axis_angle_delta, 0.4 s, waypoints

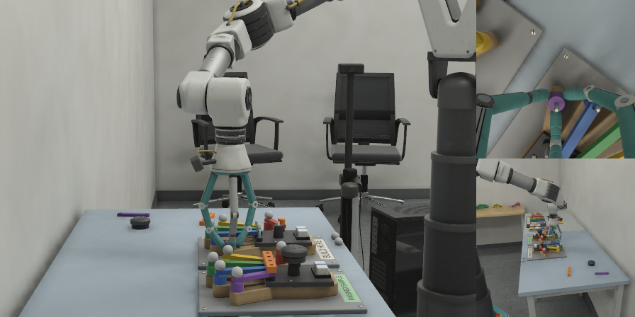R 598 -192 46, 0 0 -100, -64 -77 0, 21, tips 0 -15 200, 15 10 200, -16 9 199. Base. Camera 1692 800 458, -74 -66 -16, -66 75 0

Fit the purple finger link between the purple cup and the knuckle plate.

position: 0.0 0.0 0.0; gripper: 3.5; thumb: 0.0 -0.8 0.0; index: 0.5 0.3 0.0; middle: -0.5 0.3 0.0
base: 0.0 0.0 0.0
